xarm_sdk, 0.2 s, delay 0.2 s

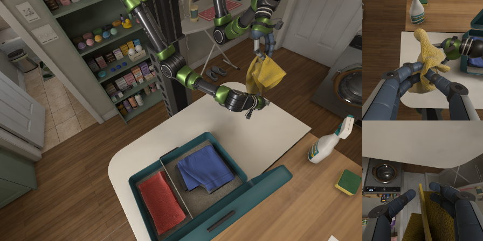R 578 80 200, -31 72 -62, -92 -40 0, 25, tips 0 -21 145, 12 20 147, -12 20 147. L 532 116 413, 42 -1 -91, -9 -100 -3, 0, tips 0 10 145, 12 -8 148, -12 -6 147. Base. Camera 872 -524 895, -53 27 -81, 60 79 -13
right.set_servo_cartesian([578.0, 79.9, 200.3, -179.8, 51.5, -66.5])
right.set_gripper_position(165)
right.move_thumb(0.0, -21.4, 145.3)
right.move_index(11.5, 20.2, 146.5)
right.move_middle(-11.5, 20.3, 146.6)
left.set_servo_cartesian([531.9, 116.3, 412.5, -178.2, -24.9, -6.0])
left.set_gripper_position(0)
left.move_thumb(0.0, 9.7, 145.2)
left.move_index(11.5, -8.0, 147.8)
left.move_middle(-11.5, -6.0, 147.0)
base.move(0.0, 0.0, 0.0)

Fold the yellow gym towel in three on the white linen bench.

right.set_servo_cartesian([578.1, 79.8, 200.3, -179.8, 51.5, -66.5])
right.set_gripper_position(78)
right.move_thumb(0.0, -15.1, 145.2)
right.move_index(11.5, 12.3, 146.5)
right.move_middle(-11.5, 12.4, 146.6)
left.set_servo_cartesian([531.9, 116.2, 412.7, -178.2, -24.9, -6.1])
left.move_thumb(0.0, -23.6, 122.9)
left.move_index(11.5, 22.3, 131.1)
left.move_middle(-11.5, 21.3, 131.1)
